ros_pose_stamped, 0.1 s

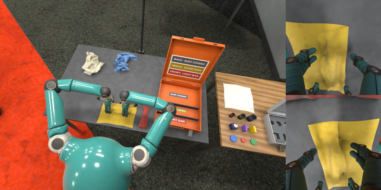R 437 -69 40, 0 -1 -100, -100 2 0, 87, tips 0 -52 146, 12 52 147, -12 51 147. L 440 62 39, 0 -1 -100, 100 -1 0, 88, tips 0 53 146, 12 -52 146, -12 -52 146. Base. Camera 21 -215 1124, 46 3 -89, 16 -99 5
right_pose: {position: {x: 0.4375, y: -0.0694, z: 0.0398}, orientation: {x: 0.699, y: -0.715, z: 0.003, w: 0.004}}
right_gripper: {position: 0.0869}
right_thumb: {thumb_x: 0.0000, thumb_y: -0.0525, thumb_z: 0.1460}
right_index: {index_x: 0.0115, index_y: 0.0517, index_z: 0.1470}
right_middle: {middle_x: -0.0115, middle_y: 0.0514, middle_z: 0.1465}
left_pose: {position: {x: 0.4395, y: 0.0615, z: 0.0392}, orientation: {x: 0.712, y: 0.702, z: -0.003, w: 0.003}}
left_gripper: {position: 0.0877}
left_thumb: {thumb_x: 0.0000, thumb_y: 0.0529, thumb_z: 0.1459}
left_index: {index_x: 0.0115, index_y: -0.0520, index_z: 0.1464}
left_middle: {middle_x: -0.0115, middle_y: -0.0519, middle_z: 0.1465}
base: {forward: 0.0000, left: 0.0000, turn_left: 0.000}

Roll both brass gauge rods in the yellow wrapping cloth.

right_pose: {position: {x: 0.4384, y: -0.0697, z: 0.0318}, orientation: {x: 0.699, y: -0.715, z: 0.003, w: 0.003}}
right_gripper: {position: 0.0875}
right_thumb: {thumb_x: 0.0000, thumb_y: -0.0523, thumb_z: 0.1458}
right_index: {index_x: 0.0115, index_y: 0.0521, index_z: 0.1470}
right_middle: {middle_x: -0.0115, middle_y: 0.0518, middle_z: 0.1465}
left_pose: {position: {x: 0.4404, y: 0.0612, z: 0.0312}, orientation: {x: 0.712, y: 0.702, z: -0.003, w: 0.003}}
left_gripper: {position: 0.0885}
left_thumb: {thumb_x: 0.0000, thumb_y: 0.0531, thumb_z: 0.1459}
left_index: {index_x: 0.0115, index_y: -0.0525, index_z: 0.1470}
left_middle: {middle_x: -0.0115, middle_y: -0.0525, middle_z: 0.1471}
base: {forward: 0.0002, left: 0.0000, turn_left: 0.000}
